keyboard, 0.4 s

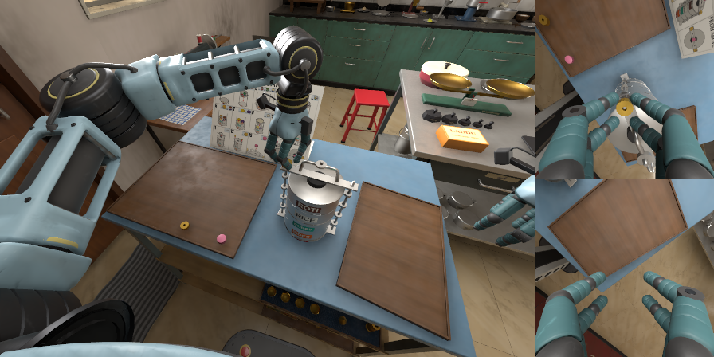R 442 350 197, 0 100 0, 85 0 53, 48, tips 19 -32 131, 19 32 131, -19 33 131, -19 -32 131. L 45 336 366, 0 100 0, 70 0 71, 14, tips 19 15 131, 19 -15 131, -19 -15 131, -19 14 131. Base. Head 16 48. Camera 582, 0 75 67, 100 0 0

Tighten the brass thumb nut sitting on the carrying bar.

L> q50 x10 thumb 0 -6 0 index 0 6 0 middle 0 5 0 ring 0 -5 0
